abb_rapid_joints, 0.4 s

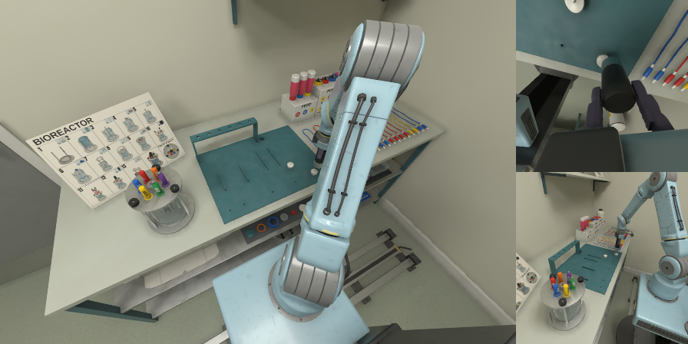R joints 46 31 3 114 -13 40 -81, 396 -315 134, 1 0 -100, 50 -86 1, 39. Torso joints 529. Base. Camera 9 150 711, 56 -28 -78, -45 -89 0
MoveAbsJ [45.8,30.8,3.4,114.1,-13.1,40.2,-81.4], vmax, fine, tool0;
g_MoveTo 38.6;
Set_torso [528.9];
Set_base [0.0,0.0,0.0];

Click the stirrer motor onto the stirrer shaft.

MoveAbsJ [35.8,21.9,4.1,121.5,-13.3,42.0,-71.6], vmax, fine, tool0;
g_MoveTo 29.5;
Set_base [0.0,0.1,0.0];
